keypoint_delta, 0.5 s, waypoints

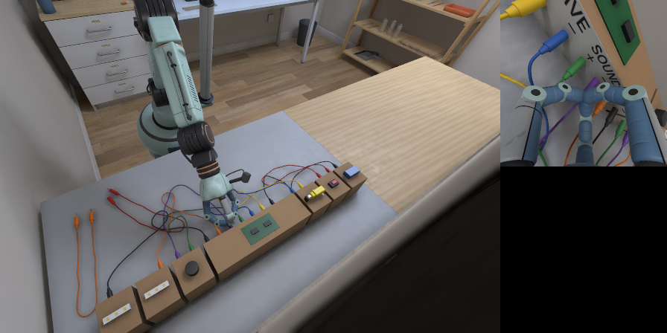R -23 597 275, 36 72 -60, -58 -33 -75, 0, tips 0 -7 133, 6 3 129, -6 7 134. Base. Camera 636, 5 78 63, 100 -6 0

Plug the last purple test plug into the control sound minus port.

R494497507516507519486490481t500485500i510506503m487503498 B499500500
